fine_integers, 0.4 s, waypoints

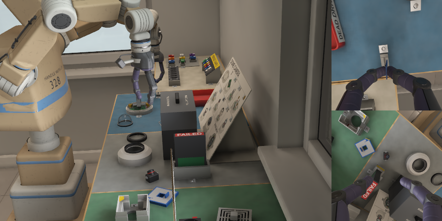R 455 -317 1052, -1 0 -100, -59 81 0, 47, tips 0 -32 146, 0 31 147. L 433 506 844, 1 -1 -100, -100 4 -1, 0, tips 0 6 144, 0 -6 146. Base. Camera 593 -1646 1526, -5 93 -36, 100 3 -6
45549,-31682,105185,9739,-29791,2,4683,0,-3209,14610,0,3134,14693,43282,50606,84420,21779,-22634,125,0,0,593,14449,0,-570,14570,0,0,0

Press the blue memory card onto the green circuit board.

45551,-31748,105148,9671,-29829,-42,4723,0,-3207,14615,0,3168,14698,37587,41410,88420,11285,-29301,55,0,0,-2098,12662,0,3348,11570,6,1,-4
